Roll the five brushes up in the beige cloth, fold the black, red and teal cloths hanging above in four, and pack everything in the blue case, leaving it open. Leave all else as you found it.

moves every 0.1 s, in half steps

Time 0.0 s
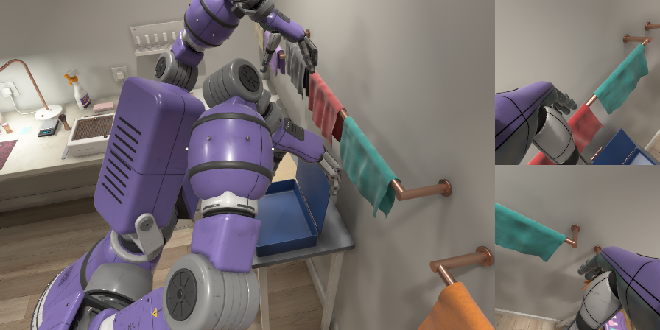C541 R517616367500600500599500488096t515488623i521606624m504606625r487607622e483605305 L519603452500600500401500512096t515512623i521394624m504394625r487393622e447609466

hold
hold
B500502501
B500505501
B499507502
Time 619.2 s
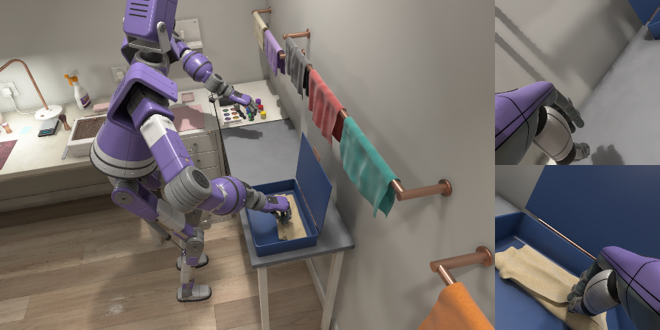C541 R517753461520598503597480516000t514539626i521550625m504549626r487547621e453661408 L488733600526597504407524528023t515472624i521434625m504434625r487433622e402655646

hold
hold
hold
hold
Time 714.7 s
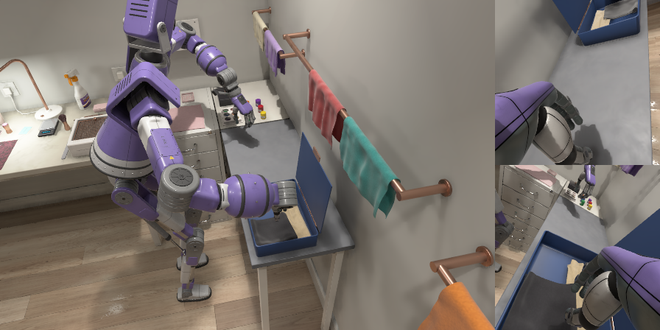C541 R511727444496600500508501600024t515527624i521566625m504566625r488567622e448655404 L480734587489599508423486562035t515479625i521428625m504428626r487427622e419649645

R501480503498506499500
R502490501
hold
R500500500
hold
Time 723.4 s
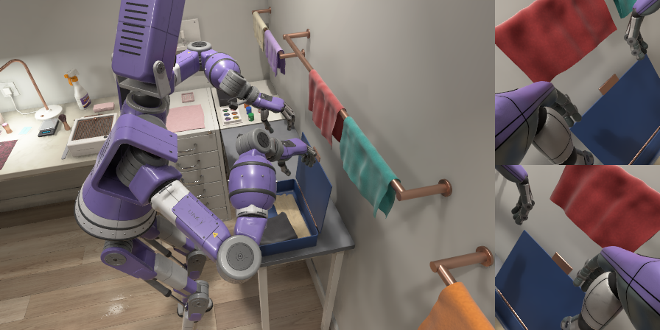C541 R527679449524596514583472548048t515515624i521579625m504579625r488579622e485669360 L518679498528596496405528513047t515484625i521422625m504422626r487422622e447644572

R511428506503518491500 L516430478500488489500
R511428506503518491500 L516428480500488489500e542470479
R511428506506518489500 L518428481500488489500
R511428504505516491500 L517426483499488491500
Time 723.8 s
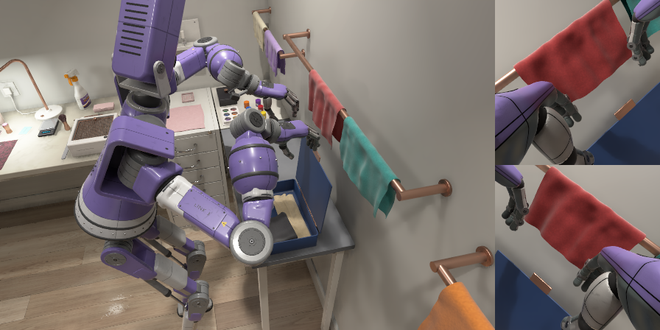C541 R529664450532594514586465536048t515515624i521579625m504579625r488579622e492665367 L522664495535594499406535505047t515484625i521422625m504422626r487422622e455638568

R509428503503514492500 L515428482499490491500
R509426505502510494500 L513426488500492494500
R509424505501508496500 L511424493e522460480
R508424503e526442522 L510424497e511454487
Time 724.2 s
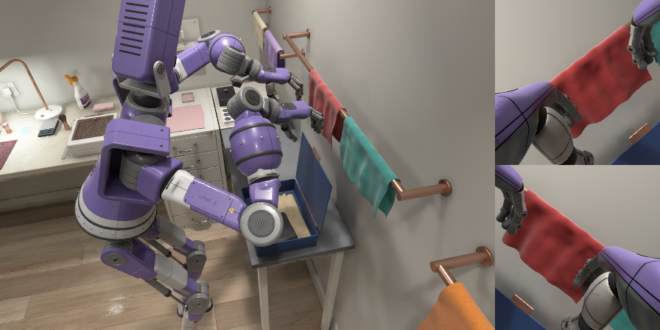C541 R532649450536592512588462529048t515515624i521579625m504579625r488579622e499657374 L525648492538592500408538500047t515484625i521422625m504422626r487422622e462631564

R508424501e519424507 L507424498500498500500
R508424501499500502500e512412496 L508424501
R510424502e509416499 L510424502499500502500
R514428503499500504500e504422499 L514430503
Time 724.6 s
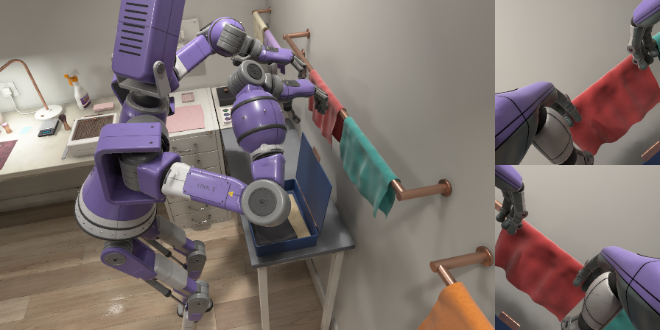C541 R533633451535593512588463529048t515515624i521579625m504579625r488579622e502641375 L526633492537593500407537500047t515484625i521422625m504422626r487422622e463623561

R518436504498500506500e504434508 L518436502501500504500
R524446504497500508500e504452512 L524446504501500509500
R530454505497500508500 L530452505500500511500
R532462505497500508500 L532462505498500510500
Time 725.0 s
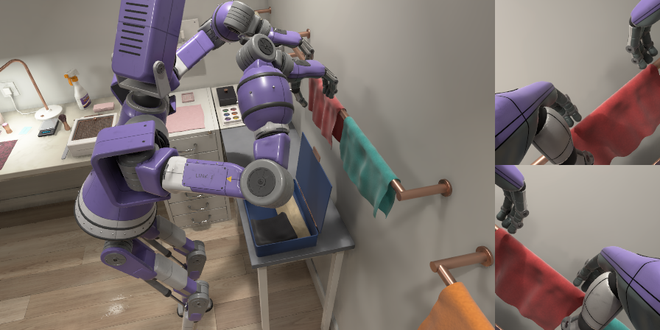C541 R538623451530595510590469530048t515515624i521579625m504579625r488579622e503630378 L531622493531595500405531500047t515484625i521422625m504422626r487422622e466617557

R528470506497500508500 L528470504499500508500
R520478503498500506500 L520480503501500504500
R512486502499500504500 L512486502501500503500
R506494500 L506494500
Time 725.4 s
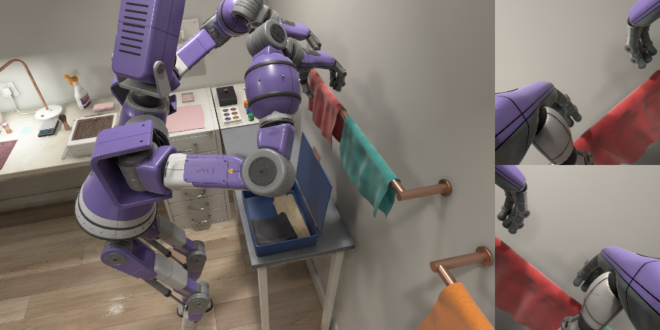C541 R542619452526596508591473531048t515515624i521579625m504579625r488579622e504626382 L535619494528596500404528500047t515484625i521422625m504422626r487422622e468614554

hold
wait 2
R504502501 L504502501
R510504502 L508504503
R518506504 L516506504
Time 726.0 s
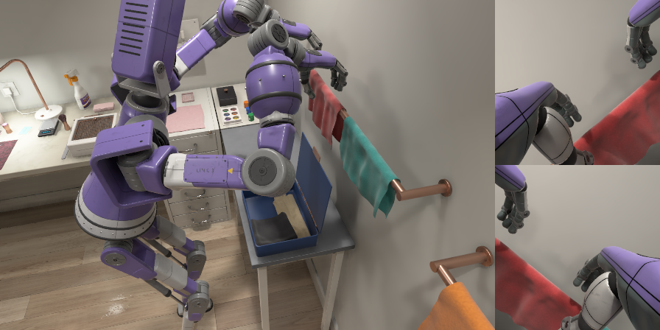C541 R543619452526596508591473530048t515515624i521579625m504579625r488579622e504626382 L536619494528596500404528500047t515484625i521422625m504422626r487422622e468614554

R524510504 L524510504
R530514506 L528514504
R530516505 L528518504
R524518504 L522520504
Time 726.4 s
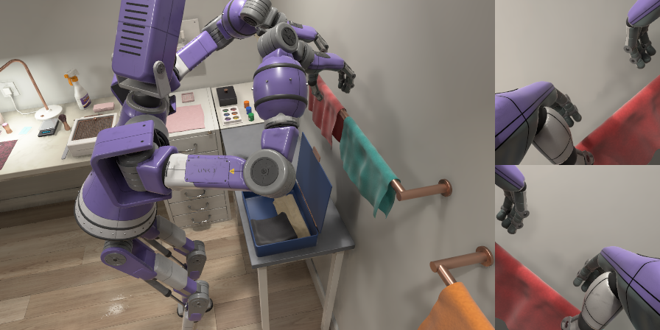C541 R548621453526596508591473531048t515515624i521579625m504579625r488579622e505628383 L541621495528596500404528500047t515484625i521422625m504422626r487422622e470616553

R518522502 L516522504
R512524502 L510524502
R510524502 L508524501
R508524503 L508522501
